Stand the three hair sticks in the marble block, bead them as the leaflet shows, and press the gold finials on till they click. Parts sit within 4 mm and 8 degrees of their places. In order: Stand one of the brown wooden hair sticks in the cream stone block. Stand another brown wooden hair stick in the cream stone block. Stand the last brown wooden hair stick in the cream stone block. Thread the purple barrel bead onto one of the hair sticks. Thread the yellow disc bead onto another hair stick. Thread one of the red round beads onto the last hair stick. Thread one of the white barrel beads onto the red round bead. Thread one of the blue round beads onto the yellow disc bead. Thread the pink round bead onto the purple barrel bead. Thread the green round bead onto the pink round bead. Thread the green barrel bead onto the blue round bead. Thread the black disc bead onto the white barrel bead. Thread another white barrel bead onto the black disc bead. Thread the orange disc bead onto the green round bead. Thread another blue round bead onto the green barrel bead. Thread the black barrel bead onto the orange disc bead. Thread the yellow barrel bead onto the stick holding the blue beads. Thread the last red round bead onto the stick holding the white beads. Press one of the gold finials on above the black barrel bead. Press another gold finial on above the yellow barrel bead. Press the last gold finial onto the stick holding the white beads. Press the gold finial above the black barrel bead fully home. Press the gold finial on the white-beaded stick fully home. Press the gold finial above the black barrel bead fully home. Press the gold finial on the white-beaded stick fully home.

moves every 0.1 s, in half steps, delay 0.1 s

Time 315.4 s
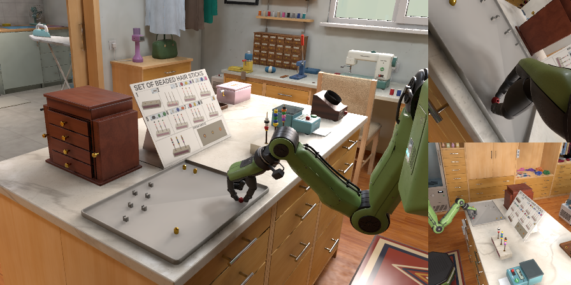C521 R527628488507597525403500526004t516533624i516558626m506544571r490541562e605624462

R508440556506520499500
R515446581511526495500
R519454596511528493500
R522458602511530492500
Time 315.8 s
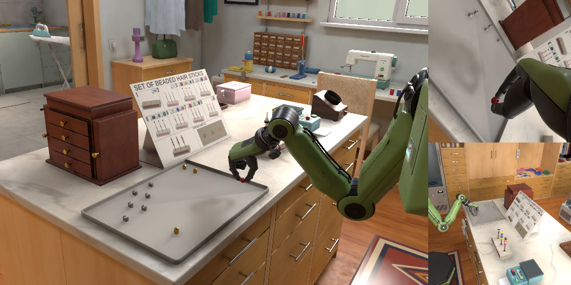C521 R529616500512595529408500540003t515533624i516558626m506544569r490541561e600617476

R524460602511532492500
R526460605511532492500
R528462605509534493500i500495499m500500499
R530462605509536495500t500506498i500494498r500500499
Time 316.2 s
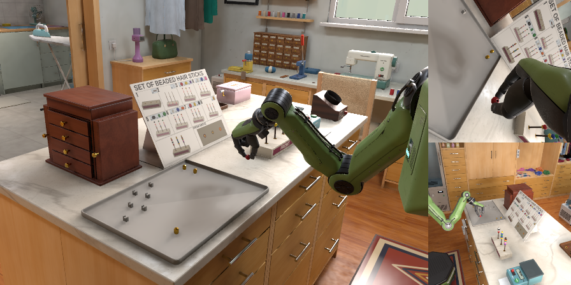C521 R534607522525592531420501560003t515533624i516558626m506544569r490541561e599607492

R532460603507536497500t501507498i501493498m500500498r500500498
R534458602506538499500i501492497m500500498
R536458600506538503500t500508498m500500498r500501498
R537460596503538505500t500508498i501493498m500500498
